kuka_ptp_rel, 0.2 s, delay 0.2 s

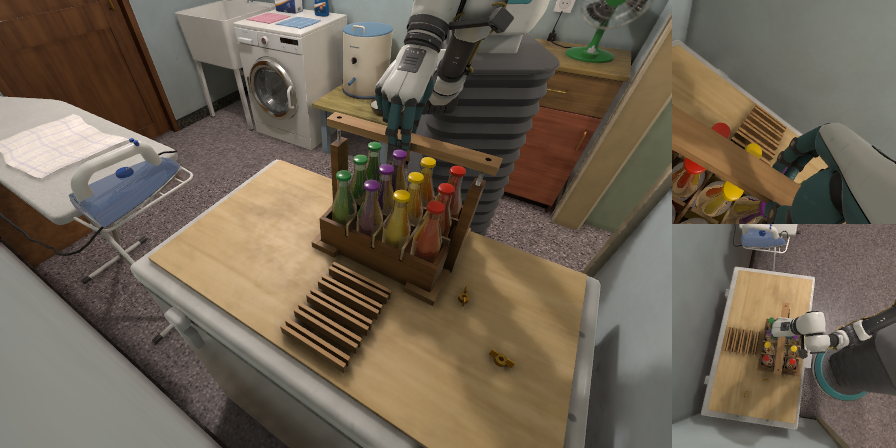R joints 35 -1 109 -19 -110 17, 512 -273 1130, -1 0 -100, 88 -48 -1, 26, tips 14 25 124, 24 66 126, 6 67 125, -10 43 56, -22 42 51. Torso joints 448. Base. Camera 1036 -347 1425, -71 -8 -70, -8 100 -3

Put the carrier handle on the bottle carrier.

PTP_REL {A1 -0.25, A2 0.43, A3 -0.14, A4 0.50, A5 0.22, A6 1.18}
GRIP(12.0)
